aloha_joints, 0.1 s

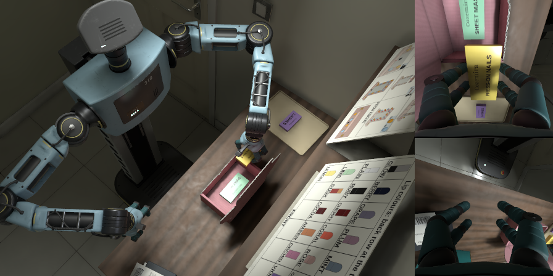R joints 62 87 -67 127 100 -81 -71, 345 -285 1014, -9 25 -96, -31 91 26, 45, tips 19 -31 131, 19 31 131, -19 31 131, -19 -31 131. L joints 94 46 -107 104 89 -76 57, 461 180 969, -1 1 -100, -100 3 1, 48, tips 19 31 131, 19 -33 131, -19 -33 131, -19 32 131. Torso joints 771. Base. Camera 713 -340 2151, -31 34 -89, 76 65 -1
[1.639, 0.799, -1.866, 1.819, 1.556, -1.331, 0.988, 0.43, 0.019, 0.031, 0.131, 0.019, -0.033, 0.131, -0.019, -0.033, 0.131, -0.019, 0.032, 0.131, 1.075, 1.527, -1.176, 2.213, 1.744, -1.414, -1.247, 0.41, 0.019, -0.031, 0.131, 0.019, 0.031, 0.131, -0.019, 0.031, 0.131, -0.019, -0.031, 0.131, 0.771, 0.000, 0.000, 0.000]

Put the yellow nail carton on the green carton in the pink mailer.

[1.596, 0.537, -1.817, 1.657, 1.568, -1.339, 1.108, 0.30, 0.019, 0.024, 0.129, 0.019, -0.019, 0.128, -0.019, -0.019, 0.128, -0.019, 0.019, 0.128, 1.074, 1.529, -1.176, 2.214, 1.746, -1.412, -1.248, 0.41, 0.019, -0.031, 0.131, 0.019, 0.031, 0.131, -0.019, 0.031, 0.131, -0.019, -0.031, 0.131, 0.771, 0.000, 0.000, 0.000]
